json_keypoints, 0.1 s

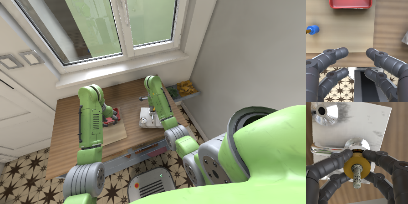R 529 -170 118, 0 0 -100, 99 -15 0, 13, tips 20 -13 145, 18 16 146, -18 15 145, -18 -16 145. L 475 124 191, 0 0 -100, 0 -100 0, 26, tips 18 21 147, 18 -21 147, -18 -21 147, -18 21 147. Base. Camera 105 -25 803, 56 -19 -81, -32 -95 0
{"right": {"points": [529.1, -169.7, 237.9, 512.6, -167.3, 117.9, 545.6, -172.4, 117.9], "thumb": [20.5, -13.3, 145.1], "index": [18.4, 16.0, 145.7], "middle": [-18.4, 15.5, 145.4], "ring": [-18.4, -15.9, 145.4]}, "left": {"points": [474.9, 124.0, 310.7, 475.1, 100.9, 190.7, 475.0, 146.8, 190.7], "thumb": [18.4, 20.8, 146.6], "index": [18.4, -21.0, 146.5], "middle": [-18.4, -21.0, 146.5], "ring": [-18.4, 21.0, 146.5]}, "base": [0.0, 0.0, 0.000]}

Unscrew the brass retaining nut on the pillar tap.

{"right": {"points": [529.2, -169.6, 240.1, 519.8, -173.2, 120.1, 538.6, -166.3, 120.1], "thumb": [18.1, 17.9, 125.3], "index": [19.4, -29.9, 112.7], "middle": [-18.4, -30.1, 112.6], "ring": [-18.4, 29.8, 112.6]}, "left": {"points": [474.4, 124.5, 310.8, 474.6, 101.6, 190.8, 474.6, 147.1, 190.7], "thumb": [18.4, 21.1, 147.0], "index": [18.4, -20.6, 146.9], "middle": [-18.4, -20.6, 146.9], "ring": [-18.4, 20.6, 146.9]}, "base": [0.1, -0.1, 0.000]}
